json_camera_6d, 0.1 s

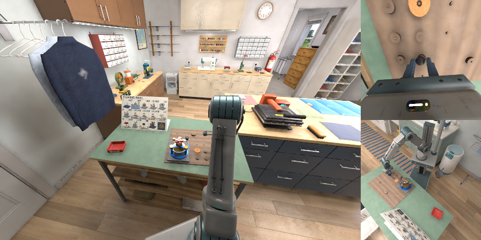R 244 212 852, -1 82 58, 4 -57 82, 30. Base. Camera 1541, 0 -82 -57
{"arm": {"position": [0.244, 0.212, 0.852], "rotation": [-0.999, -0.025, 0.026, 0.035, -0.575, 0.818], "gripper": 0.030}, "base": [0.000, 0.000, 0.000]}

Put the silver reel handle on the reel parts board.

{"arm": {"position": [0.242, 0.195, 0.839], "rotation": [-0.999, -0.025, 0.026, 0.035, -0.575, 0.818], "gripper": 0.030}, "base": [0.000, 0.000, 0.000]}
